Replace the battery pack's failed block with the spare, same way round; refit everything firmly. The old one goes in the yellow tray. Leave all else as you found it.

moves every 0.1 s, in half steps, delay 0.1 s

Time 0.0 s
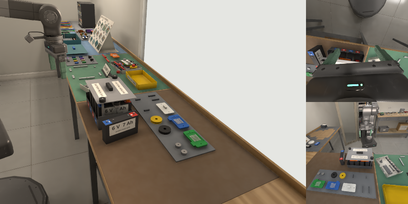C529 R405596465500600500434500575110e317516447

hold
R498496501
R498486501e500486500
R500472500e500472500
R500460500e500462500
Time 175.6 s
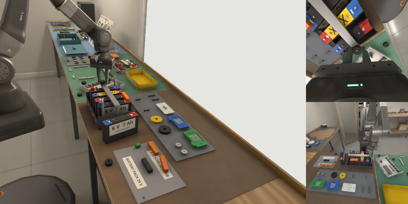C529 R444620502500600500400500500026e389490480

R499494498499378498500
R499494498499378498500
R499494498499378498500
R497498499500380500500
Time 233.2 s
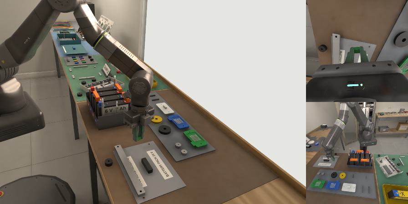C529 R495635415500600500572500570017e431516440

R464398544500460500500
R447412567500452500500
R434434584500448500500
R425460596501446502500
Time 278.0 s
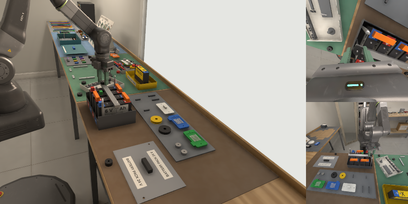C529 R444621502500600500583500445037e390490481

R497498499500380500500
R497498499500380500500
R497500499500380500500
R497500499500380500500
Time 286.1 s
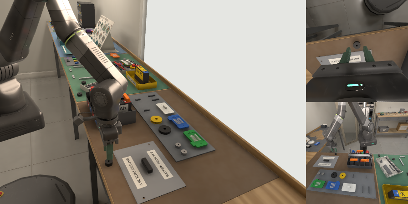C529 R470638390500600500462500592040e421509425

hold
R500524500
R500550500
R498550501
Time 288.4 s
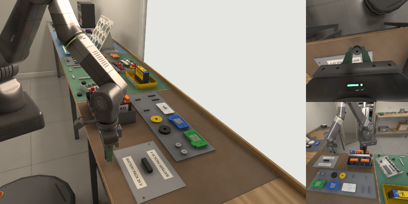C529 R470641390500600500462500592026e422510425

R498498501
hold
R499480503500488500500
R498450505500468500500
R498424513499446498500
R498412526500428500500
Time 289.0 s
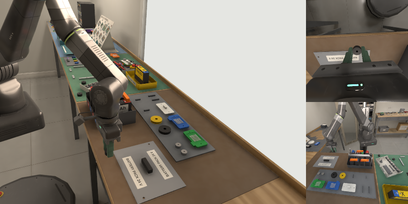C529 R470634391500600500447500585026e420507426

R498414539498416501500
R497426547498412501500
R496440556500414500500
R499450564500414500500
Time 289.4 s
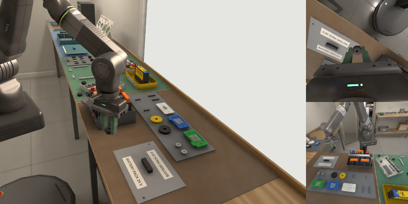C529 R470617400500600499408500539026e410498433

R498460568500414500500
R497468571500412500500
R496476573501412502500
R497482577501414502500
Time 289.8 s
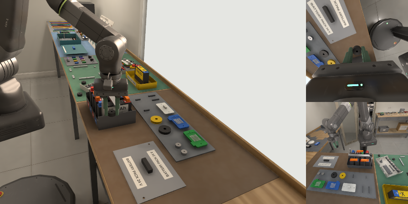C529 R470609414500600499403500476026e403493441

R498486579502414499500
R496488582502414499500
R496488586500414500500
R498488594500414500500
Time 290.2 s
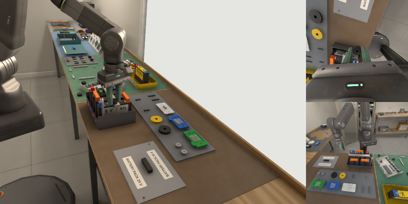C529 R470606431500600500437500422026e400490448

R498494592500420500500
R497502584502434499500
R497506560502456499500
R497504528500480500500
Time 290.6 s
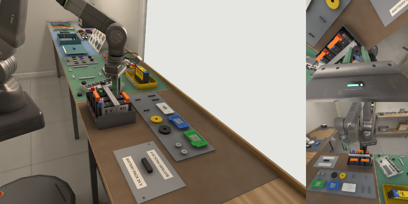C529 R470606450500600500486500401026e397489456

hold
hold
hold
hold
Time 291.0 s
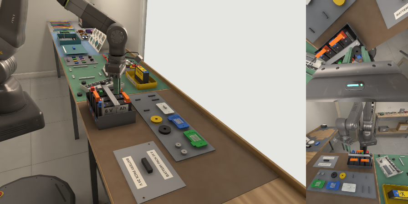C529 R470606451500600500491500400026e398489457

R496524499
R495546498
R497548499
R498532501
R496524501
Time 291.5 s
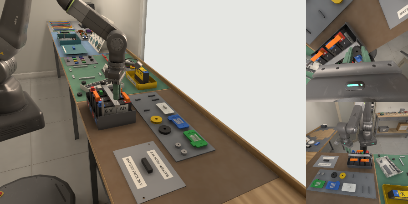C529 R469614451500600500490500400026e402492458

R496520499
R497518499
R498516501
R498510501
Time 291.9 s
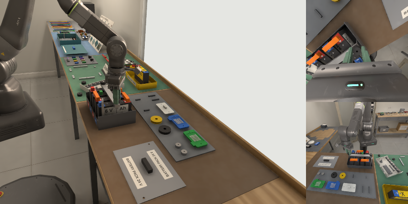C529 R469619451500600500490500400026e405494458

hold
hold
R497504499500550500500
R497504499502600499500
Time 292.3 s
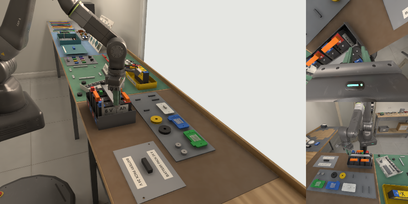C529 R469619451500600500491500400026e406494459

R497504499502620499500
R498504501500622500500
R498504501500622500500
R498504501500622500500
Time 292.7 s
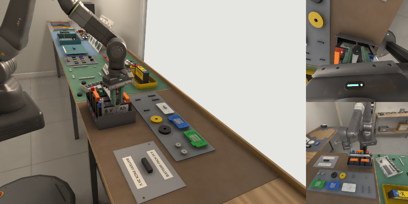C529 R469620451500600500422500437026e406494458

R498504501500622500500
R498504501500622500500
R500504500500622500500
R500504500500624500500
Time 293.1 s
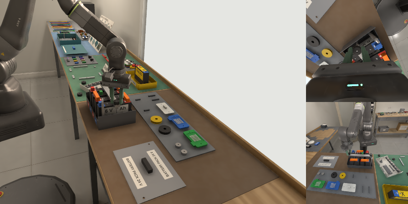C529 R469620451500600500402500520026e406494458

R500504500500624500500
R500504500499622498500
R500504500499622498500
R502504499500622500500
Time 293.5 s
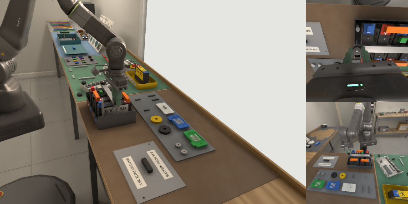C529 R469620451500600500455500589026e406494458

R502504499500622500500
R502504499499622498500
R502504499499622498500
R501504497500622500500
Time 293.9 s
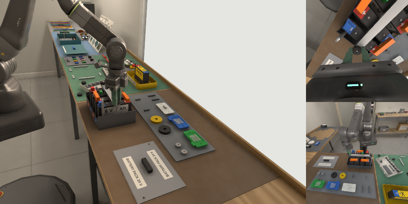C529 R469620452500600500541500591026e406494459

R501504497500624500500
R501504497499624498500
R501504497499622498500
R499504498499622498500
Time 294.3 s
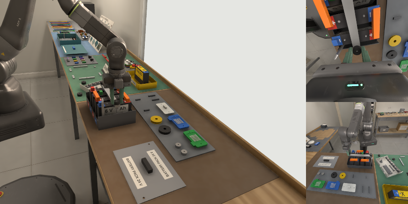C529 R469620452500600500597500525026e406494459

R499504496499622498500
R499504496500622500500
R499504496500622500500
R499504496499614498500
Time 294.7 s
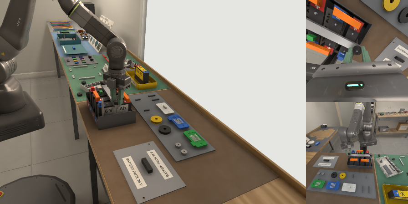C529 R469620452500600500580500441026e406494458

R497504497500574500500
hold
R497504499500506500500
hold
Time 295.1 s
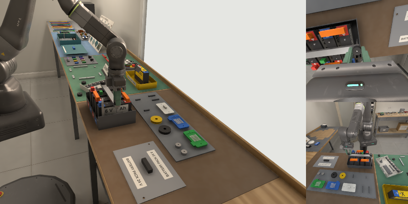C529 R469620451500600500538500408026e406494458

hold
R497504499500500500511
hold
hold
hold
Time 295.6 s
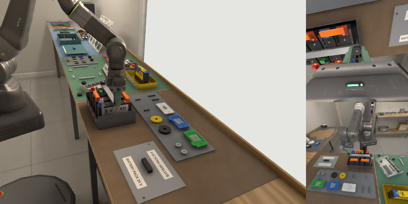C529 R469620451500600500538500407032e406494458

R497500499500492500500
R497496499500450500500
R498496501499406498500
R498498501499384498500
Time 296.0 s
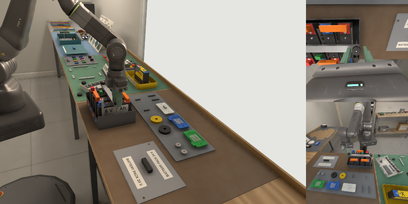C529 R469620451500600500559500419037e406494458

R496498501500380500500
R498498501500380500500
R498498501500380500500
R498498501500378500500
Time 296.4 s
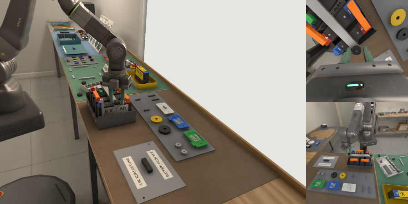C529 R469620451500600500600500494037e406494458

R498498501500378500500
R497498499499380498500
R497498499499380498500
R496498501498380501500
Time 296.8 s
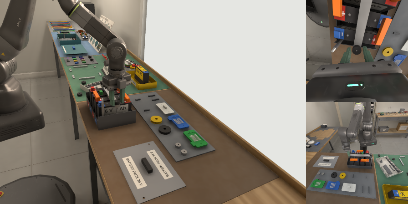C529 R469620451500600500567499574037e406494458

R496498501498380501500
R498498501500378500500
R497498499500378500500
R498498501500380500500
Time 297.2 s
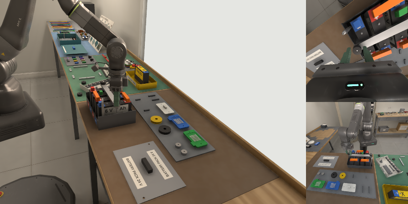C529 R469620451500600500484500599037e406494458

R498498501500380500500
R498498501500378500500
R498498501499378498500
R496498501499380498500
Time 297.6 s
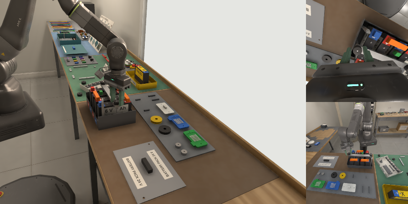C529 R469620451500600500413500549037e406494458

R496498501500380500500
R497498499500380500500
R497498499500380500500
R498498501499378498500
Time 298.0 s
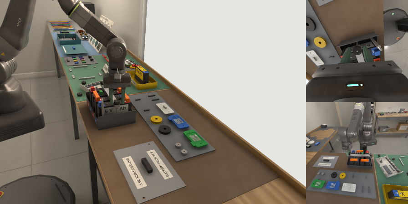C529 R469620451500600500407500464037e406494458

R498498501499386498463
R498498501500428500500
R496498501500474500500
hold
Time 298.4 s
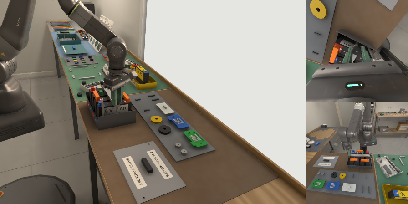C529 R469620451500600500448500414027e406494458

R498498501500508500500
R498500501500550500500
R498500501500596500500
R498500501500618500500
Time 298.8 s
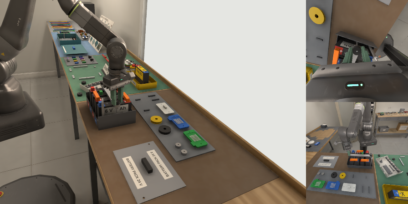C529 R469620451500600500429500429026e406494458

R498500501500620500500
R498500501500620500500
R498500501500620500500
R499500503500622500500
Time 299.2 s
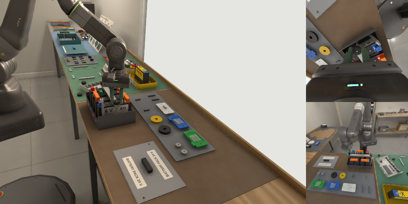C529 R469620451500600500401500510026e406494458

R501500502500622500500
R501500502500620500500
R501500502500620500500
R503500501502622499500
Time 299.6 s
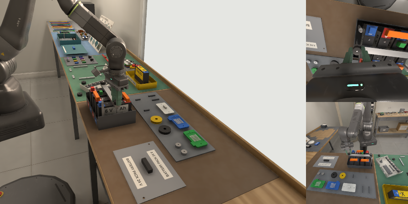C529 R469620451500600500446500584026e406494459

R502500499502622499500
R502500499502620499500
R502500499502620499500
R502500499501622497500
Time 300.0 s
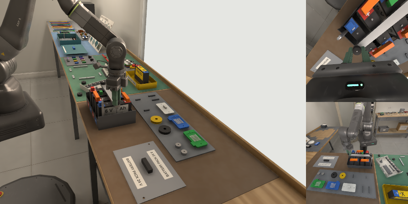C529 R469620451500600500531500595026e406494459

R501500497501622497500
R501500497501620497500
R501500497499620498500
R501500497499622498500
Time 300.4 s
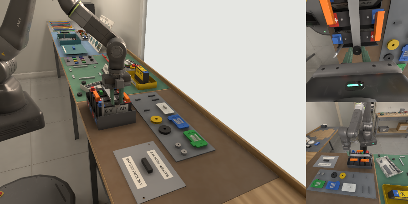C529 R469620452500600500594500535026e406494459

R501500496499622498500
R499500496499620498500
R499500496499620498500
R499500496500622500500
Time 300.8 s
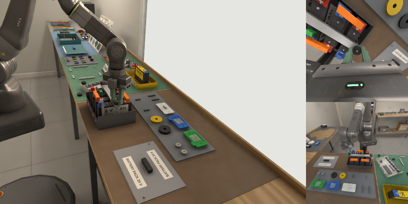C529 R469620452500600500586500449026e406494459

R499500496500614500500
R497500497499572498500
hold
hold
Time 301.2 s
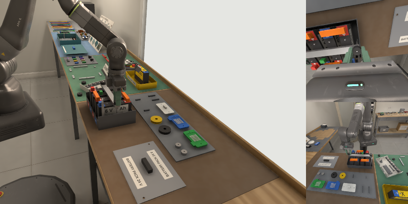C529 R469620452500600500538500407026e406494458

hold
R497500497500500500511
hold
hold
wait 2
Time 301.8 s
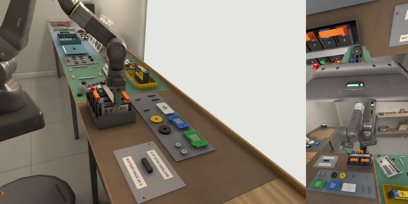C529 R469620451500600501537501407037e406494458

hold
R498498501497472499500
R498498501497426499500
R496498501500392500500
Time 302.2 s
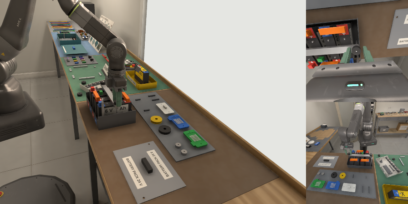C529 R469620451500600500551499414037e406494458

R496498501500380500500
R498498501500378500500
R498498501500380500500
R497498499500380500500
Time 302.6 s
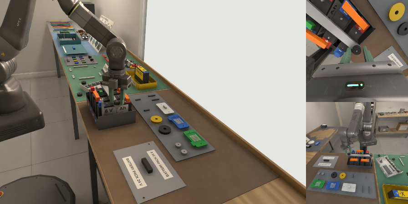C529 R469620451500600500599500484037e406494459

R497498499500380500500
R498498501500378500500
R498498501500378500500
R496500501500380500500
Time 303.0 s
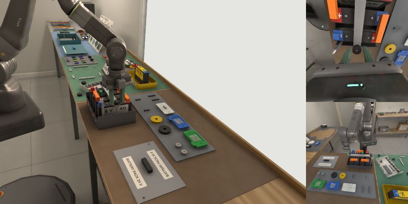C529 R469620451500600500575500567037e406494458

R496500501500380500500
R498498501499378498500
R498498501499378498500
R497498499498380501500
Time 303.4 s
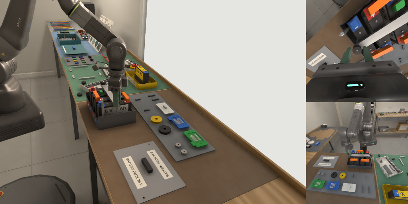C529 R469620451500600500495500600037e406494458

R498498501498380501500
R498498501500380500500
R496498501500380500500
R497498499499380498500
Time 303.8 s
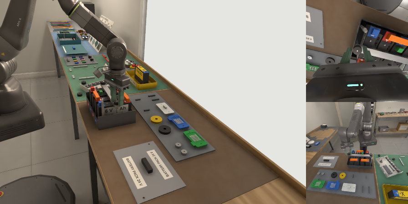C529 R469620451500600500419500559037e406494458

R498498501499378498500
R498498501500378500500
R496500501500380500500
R497500499500380500500
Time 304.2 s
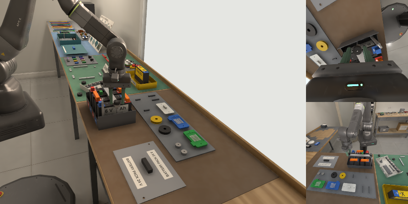C529 R469620451500600500403500474037e406494458

R497498499500378500500
R498498501500406500463
R496498501499454498500
hold
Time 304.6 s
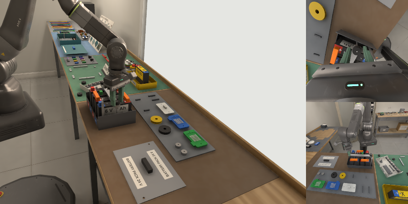C529 R469620451500600500447500415037e406494458

hold
R498498501500500500500
hold
R498498501500526500500
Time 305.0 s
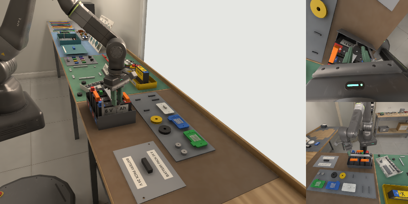C529 R469620451500600500448500414027e406494458

R498498501500574500500
R498498501500608500500
R498498501500620500500
R498498501500620500500
